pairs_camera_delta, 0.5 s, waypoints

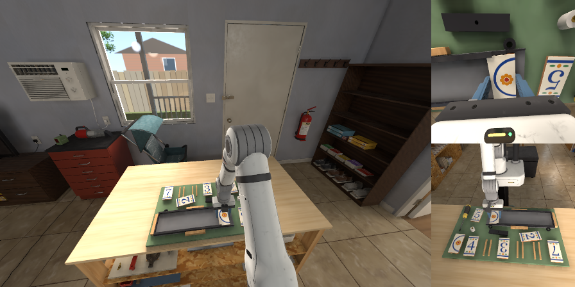R 41 387 784, 0 88 48, 99 -6 11, 54. Camera 749, 0 -88 -48

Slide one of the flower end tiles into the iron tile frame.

position x=-45 y=+4 z=-4 rotation rx=+0.2 ry=-0.1 rz=+0.3 grip=+15
